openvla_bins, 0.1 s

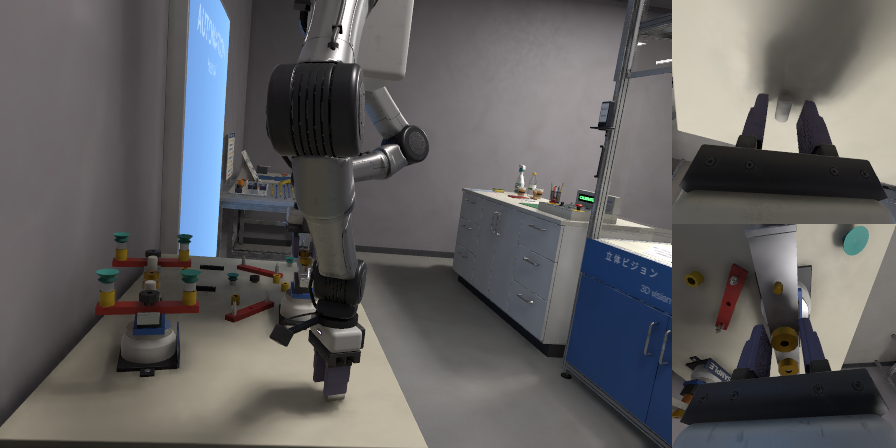R -75 66 1207, -10 98 18, 98 6 21, 34. L -10 257 833, -10 98 18, -40 -20 90, 35. Base. Camera 439, 10 -98 -18

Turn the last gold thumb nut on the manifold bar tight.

128 128 128 128 125 128 114 128 128 128 128 128 128 95 128 128 128
